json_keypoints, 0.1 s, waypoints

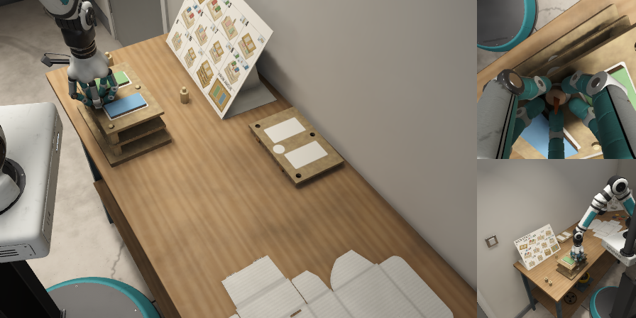R 208 410 135, 0 0 -100, 89 45 0, 30, tips 0 -23 147, 22 -7 147, 14 18 146, -14 19 147, -21 -7 147. Base. Camera 404 -531 984, 13 62 -77, 99 -16 4
{"arm": {"points": [208.4, 409.9, 255.0, 186.2, 398.4, 135.0, 230.8, 421.0, 135.0], "thumb": [0.0, -23.3, 146.8], "index": [21.5, -6.9, 146.7], "middle": [13.7, 18.1, 146.4], "ring": [-13.8, 18.5, 146.6], "little": [-21.3, -6.8, 146.8]}, "base": [0.0, 0.0, 0.000]}

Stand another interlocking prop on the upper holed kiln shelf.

{"arm": {"points": [218.4, 407.9, 295.0, 191.4, 394.8, 175.0, 245.3, 421.4, 175.1], "thumb": [0.0, -28.9, 146.8], "index": [27.2, -8.9, 146.7], "middle": [16.7, 23.1, 146.4], "ring": [-16.8, 23.1, 146.6], "little": [-26.9, -8.8, 146.8]}, "base": [0.1, -0.1, 0.000]}
